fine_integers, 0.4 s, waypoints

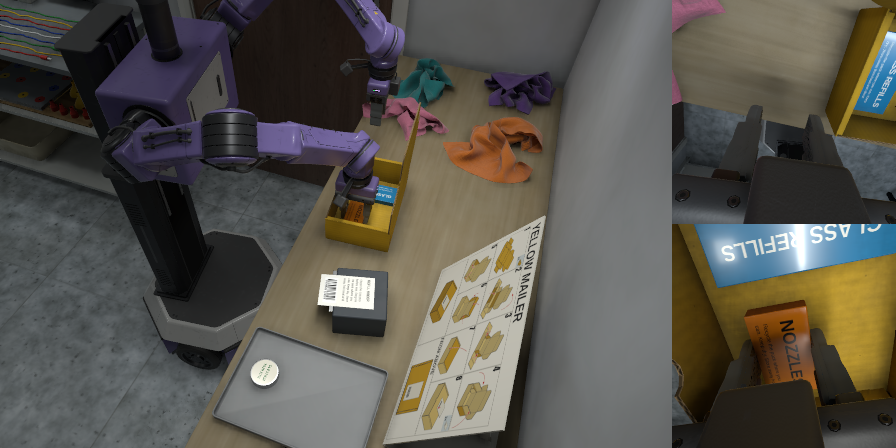R 512 -89 817, 0 0 -100, 100 -6 0, 47. L 520 148 947, 0 0 -100, -6 -100 0, 40. Base. Camera 634 -915 1766, -13 63 -76, 98 22 1
51173,-8903,81676,22899,21502,62,4687,51951,14811,94658,31365,-984,17,3977,0,0,0

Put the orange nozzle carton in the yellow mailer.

51135,-8926,81748,22806,21602,60,5987,51940,14799,94658,31372,-985,15,3977,0,0,2
